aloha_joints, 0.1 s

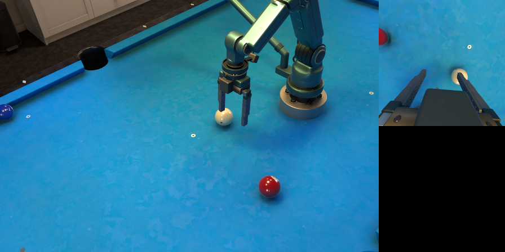R joints 4 15 109 1 52 -4, 266 -55 96, 6 1 -100, 0 -100 -1, 80. Camera 850 514 815, -44 -59 -68, -75 65 -8
[0.067, 0.270, 1.897, 0.016, 0.916, -0.077, 1.00]

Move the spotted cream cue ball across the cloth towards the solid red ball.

[0.266, 0.271, 1.935, 0.015, 0.885, -0.276, 1.00]
